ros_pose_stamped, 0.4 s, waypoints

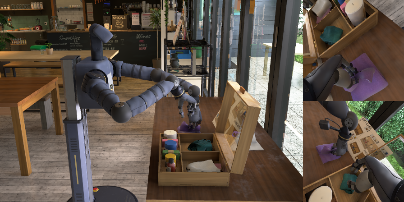R 560 -223 193, 1 0 -100, 82 57 1, 30, tips 15 24 124, 24 69 125, 6 69 125, -10 40 66, -21 39 60. L 601 -40 47, -4 42 -91, -7 90 42, 5, tips 13 -30 126, 23 -50 125, 4 -50 125, -10 -43 56, -22 -42 51. Base. Camera 458 -1743 743, -5 95 -30, 100 5 -2
right_pose: {position: {x: 0.5597, y: -0.2235, z: 0.1935}, orientation: {x: 0.464, y: 0.886, z: 0.003, w: 0.001}}
right_gripper: {position: 0.0300}
right_thumb: {thumb_x: 0.0148, thumb_y: 0.0241, thumb_z: 0.1240}
right_index: {index_x: 0.0236, index_y: 0.0694, index_z: 0.1253}
right_middle: {middle_x: 0.0065, middle_y: 0.0688, middle_z: 0.1250}
right_ring: {ring_x: -0.0101, ring_y: 0.0402, ring_z: 0.0660}
right_little: {little_x: -0.0211, little_y: 0.0391, little_z: 0.0596}
left_pose: {position: {x: 0.6014, y: -0.0400, z: 0.0466}, orientation: {x: 0.036, y: -0.976, z: -0.216, w: 0.010}}
left_gripper: {position: 0.0050}
left_thumb: {thumb_x: 0.0135, thumb_y: -0.0295, thumb_z: 0.1259}
left_index: {index_x: 0.0235, index_y: -0.0495, index_z: 0.1254}
left_middle: {middle_x: 0.0042, middle_y: -0.0495, middle_z: 0.1251}
left_ring: {ring_x: -0.0099, ring_y: -0.0431, ring_z: 0.0561}
left_little: {little_x: -0.0217, little_y: -0.0416, little_z: 0.0507}
base: {forward: 0.0000, left: 0.0000, turn_left: 0.000}

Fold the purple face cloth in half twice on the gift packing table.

right_pose: {position: {x: 0.5597, y: -0.2232, z: 0.1936}, orientation: {x: 0.464, y: 0.886, z: 0.003, w: 0.001}}
right_thumb: {thumb_x: 0.0149, thumb_y: 0.0241, thumb_z: 0.1240}
right_middle: {middle_x: 0.0063, middle_y: 0.0683, middle_z: 0.1256}
right_ring: {ring_x: -0.0102, ring_y: 0.0403, ring_z: 0.0660}
right_little: {little_x: -0.0208, little_y: 0.0391, little_z: 0.0596}
left_pose: {position: {x: 0.6039, y: -0.0393, z: 0.0501}, orientation: {x: 0.036, y: -0.982, z: -0.185, w: 0.008}}
left_gripper: {position: 0.0376}
left_thumb: {thumb_x: 0.0146, thumb_y: -0.0125, thumb_z: 0.1248}
left_index: {index_x: 0.0247, index_y: -0.0761, index_z: 0.1266}
left_middle: {middle_x: 0.0065, middle_y: -0.0791, middle_z: 0.1261}
left_ring: {ring_x: -0.0099, ring_y: -0.0411, ring_z: 0.0620}
left_little: {little_x: -0.0207, little_y: -0.0395, little_z: 0.0578}
